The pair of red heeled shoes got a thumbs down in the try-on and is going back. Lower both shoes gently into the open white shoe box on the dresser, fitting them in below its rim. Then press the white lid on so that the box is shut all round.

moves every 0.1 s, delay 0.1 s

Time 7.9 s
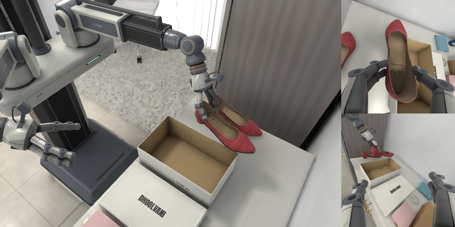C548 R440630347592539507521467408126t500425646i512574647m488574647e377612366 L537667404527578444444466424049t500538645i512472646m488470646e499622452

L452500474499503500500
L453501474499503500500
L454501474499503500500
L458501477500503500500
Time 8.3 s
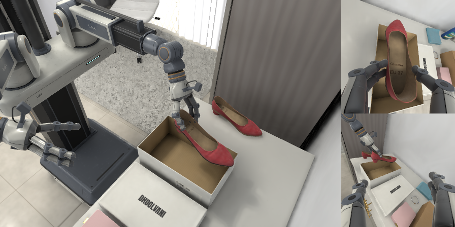C548 R440630347592539507521467408126t500425646i512574647m488574647e377612366 L517667392525578443441466427049t500538645i512472646m488470646e483622444

L468500483
L479499490
L490498496499501500500
L497498499
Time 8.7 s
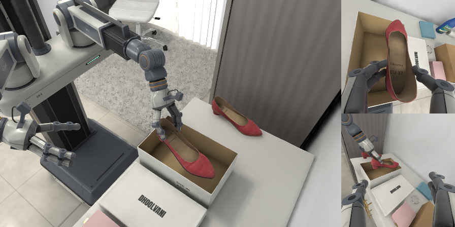C548 R440630347592539507521467408126t500425646i512574647m488574647e377612366 L503668384524578442439466428049t500538645i512472646m488470646e472623438

hold
hold
L500504501
L500511501
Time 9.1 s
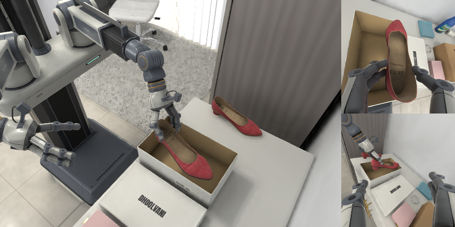C548 R440630347592539507521467408126t500425646i512574647m488574647e377612366 L502668383523578442438466429049t500538645i512472646m488470646e471623437

L500520500
L500528499
L500533499
L500535499
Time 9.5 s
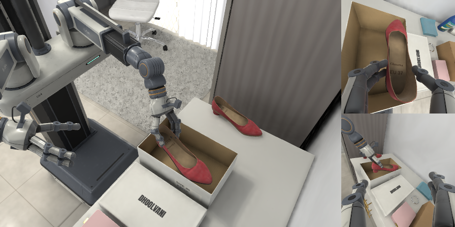C548 R440630347592539507521467408126t500425646i512574647m488574647e377612366 L502677383523578442438466429049t500538645i512472646m488470646e472630437

L500535499
L500533499
L500528500
L499523500
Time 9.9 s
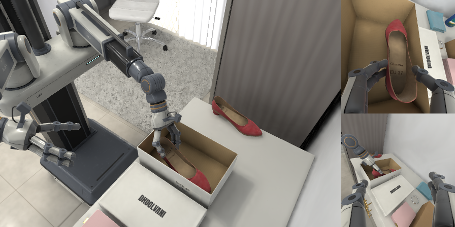C548 R440630347592539507521467408126t500425646i512574647m488574647e377612366 L503693382523578442438466429049t500538645i512472646m488470646e472643436

L499516500
L499511500
L500506500
L500503501
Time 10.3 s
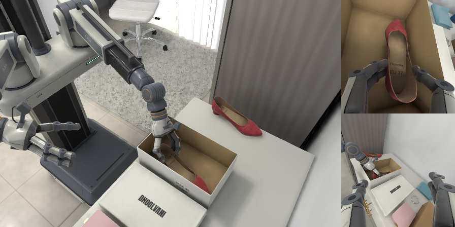C548 R440630347592539507521467408126t500425646i512574647m488574647e377612366 L503702381523578442438466429049t500538645i512472646m488470646e472650435

hold
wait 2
L500499501t500483497i500512497m500514497
Lt500499500i500501500m500501500
Lt500501500i500499500m500499500
